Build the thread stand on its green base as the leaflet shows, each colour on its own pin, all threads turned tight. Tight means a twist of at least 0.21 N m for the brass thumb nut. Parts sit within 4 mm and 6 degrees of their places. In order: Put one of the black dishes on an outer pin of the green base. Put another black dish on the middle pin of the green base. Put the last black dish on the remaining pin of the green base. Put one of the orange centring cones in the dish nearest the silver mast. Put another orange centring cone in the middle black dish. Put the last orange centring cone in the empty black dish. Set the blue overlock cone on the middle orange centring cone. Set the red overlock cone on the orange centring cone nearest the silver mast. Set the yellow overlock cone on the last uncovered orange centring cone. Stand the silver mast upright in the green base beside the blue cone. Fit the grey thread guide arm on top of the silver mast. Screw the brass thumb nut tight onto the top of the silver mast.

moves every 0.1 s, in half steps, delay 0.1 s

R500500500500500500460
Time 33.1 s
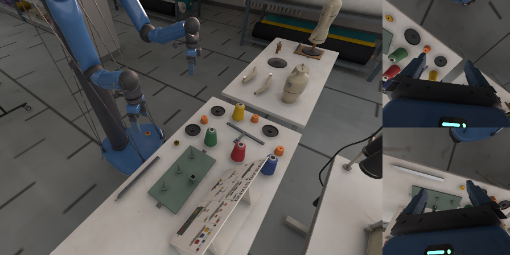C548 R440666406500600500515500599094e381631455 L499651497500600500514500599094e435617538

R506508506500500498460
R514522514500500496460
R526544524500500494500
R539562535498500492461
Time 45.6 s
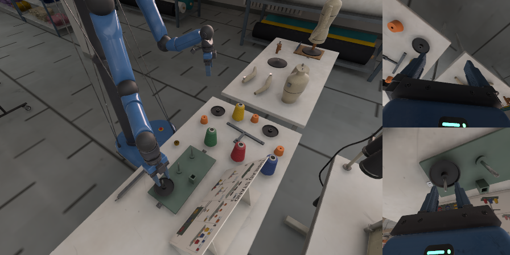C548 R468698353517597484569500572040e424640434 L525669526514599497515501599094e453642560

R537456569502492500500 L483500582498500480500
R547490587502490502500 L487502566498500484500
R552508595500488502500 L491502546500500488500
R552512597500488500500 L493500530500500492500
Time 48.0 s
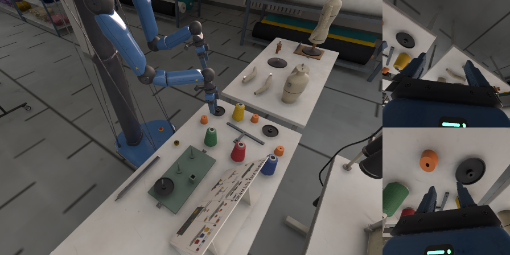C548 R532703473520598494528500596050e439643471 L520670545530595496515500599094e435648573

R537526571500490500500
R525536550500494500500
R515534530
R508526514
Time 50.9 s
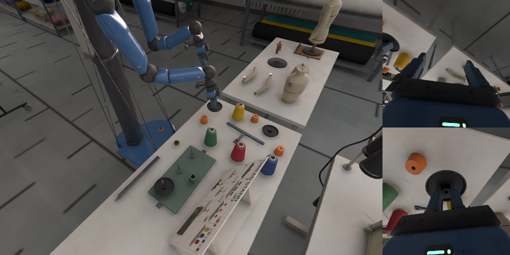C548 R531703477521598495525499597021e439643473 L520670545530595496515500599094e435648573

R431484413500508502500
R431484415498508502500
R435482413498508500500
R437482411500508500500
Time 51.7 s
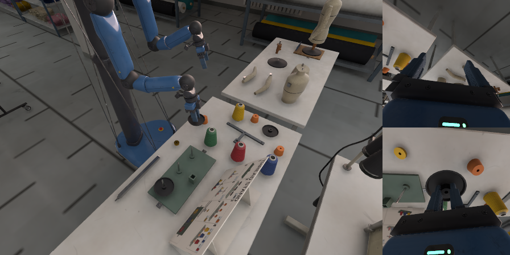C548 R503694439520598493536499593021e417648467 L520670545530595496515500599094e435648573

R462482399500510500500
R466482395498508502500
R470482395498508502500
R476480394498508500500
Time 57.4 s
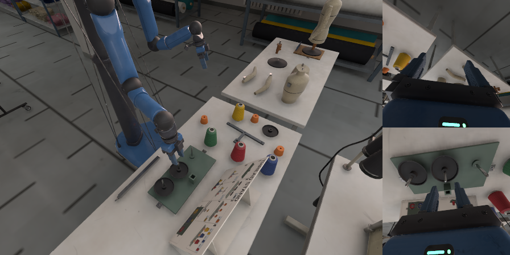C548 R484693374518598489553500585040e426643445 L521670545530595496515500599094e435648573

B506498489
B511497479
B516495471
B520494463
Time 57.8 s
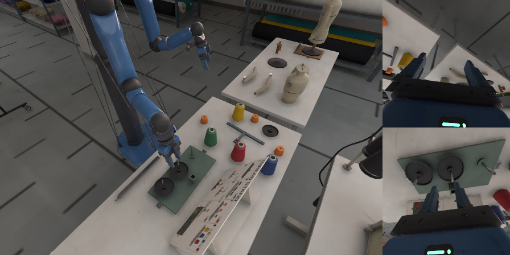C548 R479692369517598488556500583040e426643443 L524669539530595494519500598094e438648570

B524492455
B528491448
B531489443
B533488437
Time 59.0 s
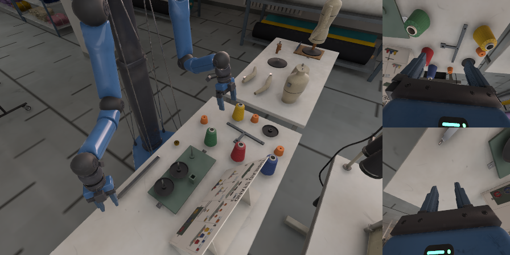C548 R417693319509598481592500540040e411643411 L545670439522595479569500573094e489648514

B528490446
B525491452
B522493460
B517495468
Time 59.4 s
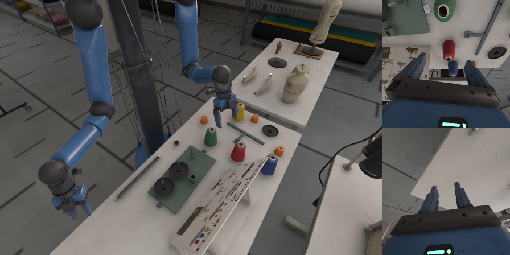C548 R395693312506598480597500525040e403643403 L540670410519595476579500561094e497648491

B512497476
B508498485
hold
hold
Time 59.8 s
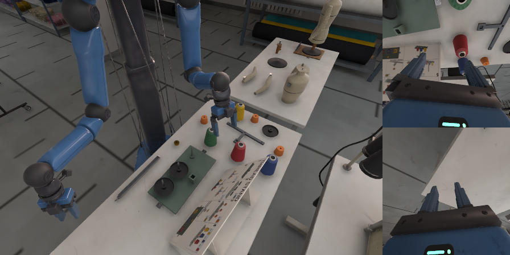C548 R386693310504598480598500519040e400643400 L537670399517595475583500556094e500648481

hold
hold
hold
hold
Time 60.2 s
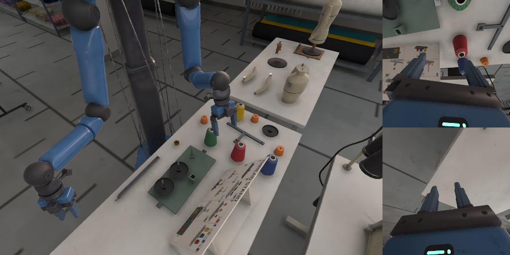C548 R386692311504598480598500519040e400643400 L537670400517595475583500556094e500648481

L516508508500498500460
L534518521500496502460
L555530535502496502460
L571538543502494502500
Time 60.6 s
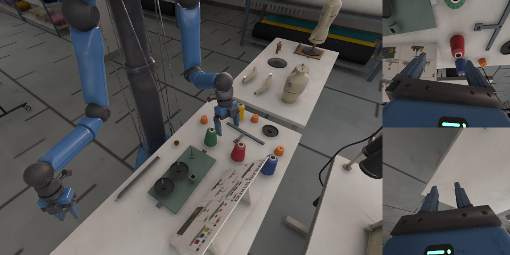C548 R386693310504598480598500519040e400643400 L542673402517595475582500557090e500648482

L581544547502492502467
L583546549502492500500
L583546549504492500500
L583546549504492502500
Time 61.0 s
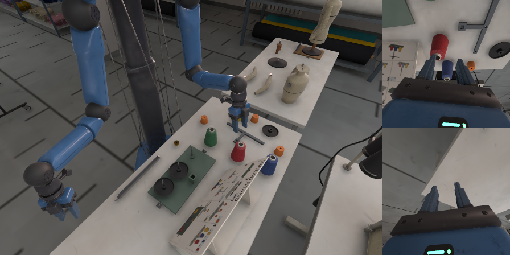C548 R387693311504598480598500519040e400643400 L560682412517596478579501562050e501648484

L585546549502492502500
L585546549502492500500
L583546549504492500500
L585544549504492500500
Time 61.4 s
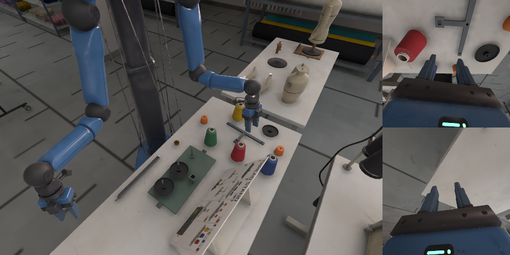C548 R386693310504598480598500519040e400643400 L579693423516597481575501566050e506648483

L585544549502492500500
L583546549502492500500
L583546547502492502500
L581542547504492502500
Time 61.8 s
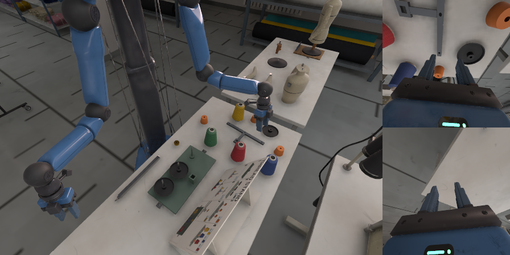C548 R386693310504598480598500519040e400643400 L597703434516597483571501571050e515646481

L571536541504494500500
L559530533502496500500
L542522525502496500500
L528512516
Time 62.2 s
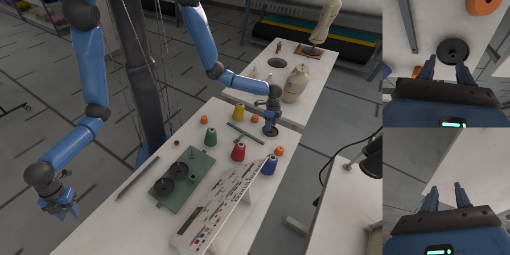C548 R387693310504598480598500519040e400643400 L612711442515598485568501573050e528641479

L512506508
L504500502
hold
hold
L500512500
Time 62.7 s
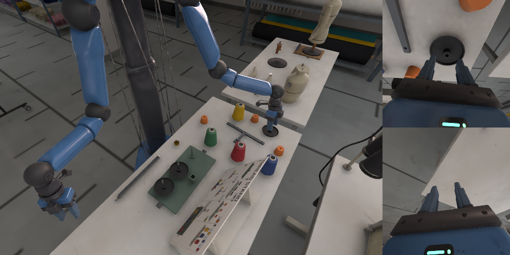C548 R386693310504598480598500519040e400643400 L615712444515598486567500574050e532640479

L498524502
L500526502
L500526500
L500522500
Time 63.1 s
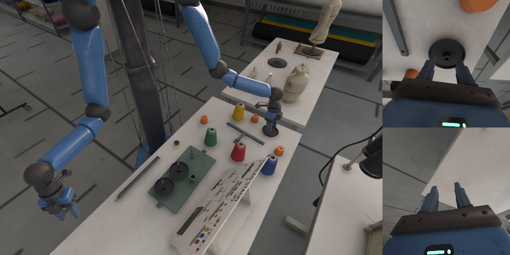C548 R386693310504598480598500519040e400643400 L614717444515598486567500574050e532640478

L498518500500500500460
L500510500
L500504500
hold
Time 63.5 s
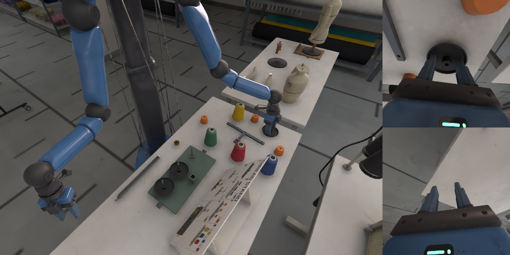C548 R386693310504598480598500519040e400643400 L614721444515598486567500574050e534639478

L500500500
hold
hold
hold
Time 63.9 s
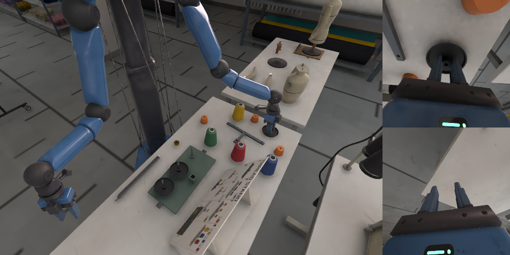C548 R386693311504598480598500519040e400643400 L614721444515598486567500574023e534639478

hold
L492482498
L482464494498502500500
L454458481498506500500
L425458469500508500500
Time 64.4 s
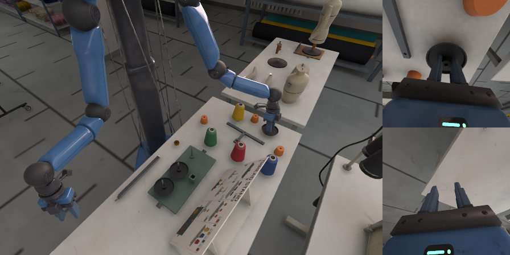C548 R387693310504598480598500519040e400643400 L612716443515598485568500573023e531640479

L411456462500510500500
L407456460500510500500
L407456458500510500500
L407456458500510502500
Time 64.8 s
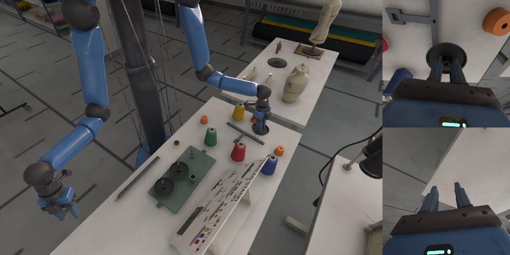C548 R386693310504598480598500519040e400643400 L592706435515598485573499568023e515646482

L407456460500512502500
L407458460500512502500
L405456460500510502500
L405456460500510502500
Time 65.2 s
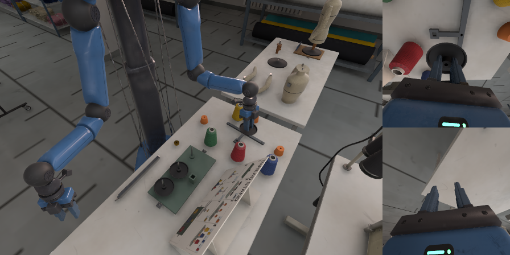C548 R387693310504598480598500519040e400643400 L572697426513598484578499562023e504648485

L407456458498510500500
L407456458498512500500
L407456460500512502500
L407456460500510502500
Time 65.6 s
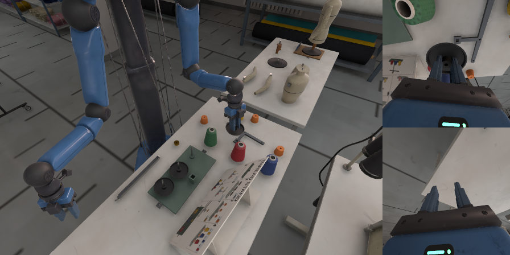C548 R386693310504598480598500519040e400643400 L551687418513598483583499556023e497649489

L407454458500510502500
L405456458500512502500
L405458456500512502500
L405462456500510502500
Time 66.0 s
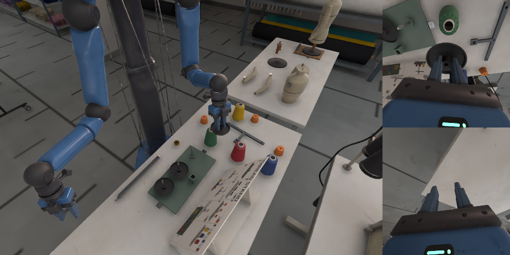C548 R386693311504598480598500519040e400643400 L531677409511598482587499549023e496649489

L403482458500510502500
L405510458498512500500
L417544463498510500500
L432570471500508502500
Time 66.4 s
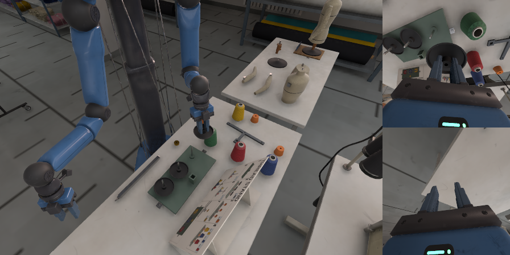C548 R386693310504598480598500519040e400643400 L510676401510598481591499542023e496648486

L450578479500506502500
L464570485
L476552490498504502500
L484534494
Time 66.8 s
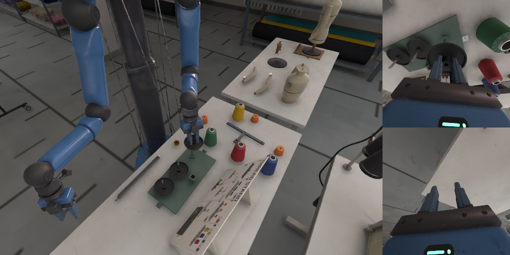C548 R386693310504598480598500519040e400643400 L501691397508598481592500539023e495648486

L492516496
hold
L500500500
hold
L500500500
L500508500502500500500
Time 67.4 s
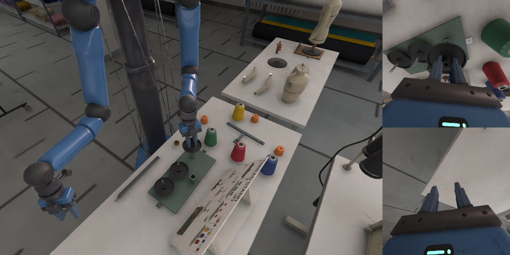C548 R386693310504598480598500519040e400643400 L499694396508598480593501538023e495648487

L498516500
L498518500
L500520502
L500528500
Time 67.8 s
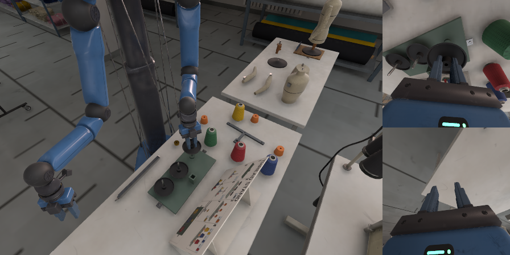C548 R386693310504598480598500519040e400643400 L499697396508598481593500538023e495648487

L500536498
L500544498
L500548498
L500546498
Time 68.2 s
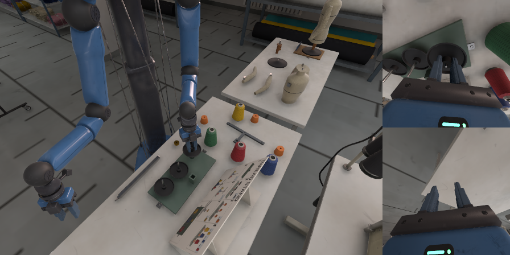C548 R386693311504598480598500519040e400643400 L499705396508598481593500538023e495648487

L500542498
L500532498
L500522498
L500510498
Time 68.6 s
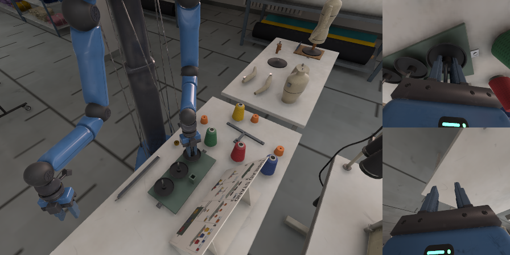C548 R386693311504598480598500519040e400643400 L499714396508598481593500538023e495648487

hold
hold
L500500500
hold
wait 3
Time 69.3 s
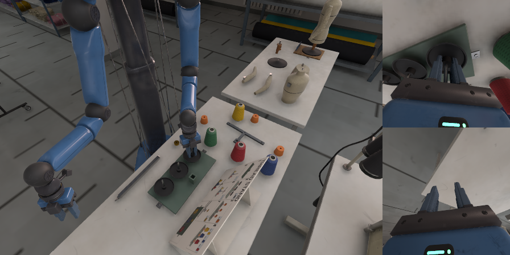C548 R386693311504598480598500519040e400643400 L499715396508598481593500538023e495648487

hold
hold
hold
L500500500500500500517
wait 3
L500494500
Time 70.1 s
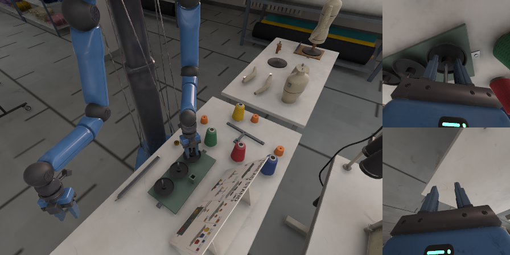C548 R386693310504598480598500519040e400643400 L499715396508598481593500538040e495648487

L500478500
L502456498
L502432500
L500416506500498500536
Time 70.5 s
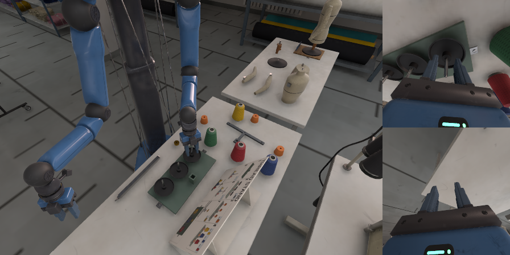C548 R386693310504598480598500519040e400643400 L499709396507598481593500538040e495648487

L503422530
L507442560502496500500
L509474586502492500500
L510502600500492498500
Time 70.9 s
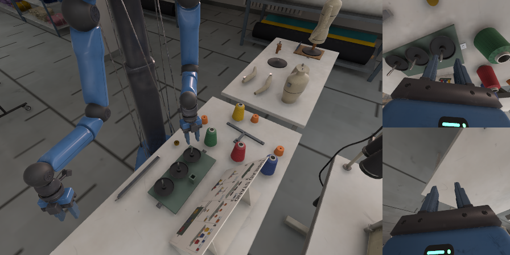C548 R386693310504598480598500519040e400643400 L500694404508598481592500540045e495649493

L512514606500492498500
L512516606500490500500
L512514604500490500500
L514514602500490500500
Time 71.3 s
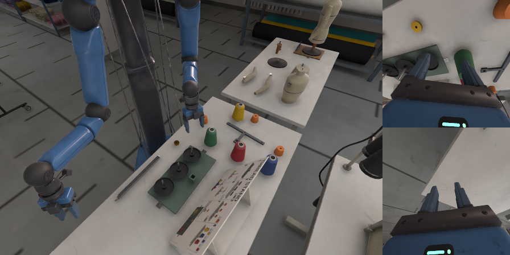C548 R386693311504598480598500519040e400643400 L503696428510598482588500547076e494646515

L520518600500490500500
L530522599500488500500
L540524593500486500500
L543526585500484500500
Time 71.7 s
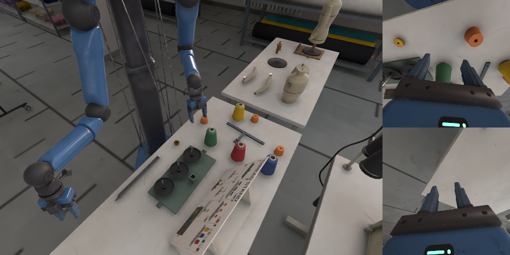C548 R387693311504598480598500519040e400643400 L509700449511598482584501554076e488637536

L537526569500486498500
L531528555502488498500
L519528534
L510522516500496500500
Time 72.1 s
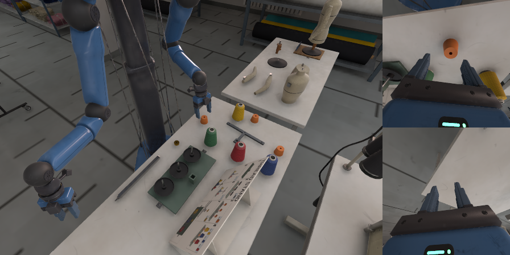C548 R386693311504598480598500519040e400643400 L516706463513598484578500562076e465631537

L504512508
hold
hold
L500500500
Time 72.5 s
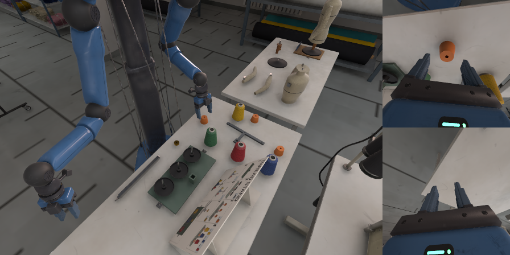C548 R387693311504598480598500519040e400643400 L517709465513598484578500563076e461630534

L500504500
L500518498
L500532498
L502536500
